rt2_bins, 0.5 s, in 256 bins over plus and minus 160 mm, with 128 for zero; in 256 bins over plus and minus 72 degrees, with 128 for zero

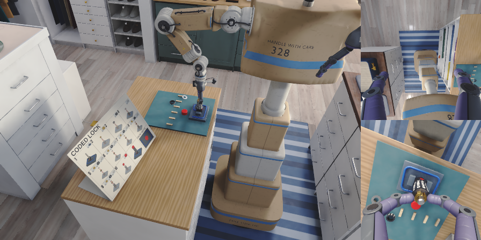R 13 -399 114, 2 4 -100, 96 28 3, 22, tips 0 -20 130, 0 18 131. L 396 82 616, 1 0 -100, 0 -100 0, 126, tips 0 75 146, 0 -74 147. Base. Camera 1119 -258 1062, -69 -16 -70, -22 98 -1

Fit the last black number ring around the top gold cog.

0 119 103 147 127 128 142 158 128 120 129 128 138 128 128 128 128 128 128 128 0 128 128 128 128 128 128 128 128 128
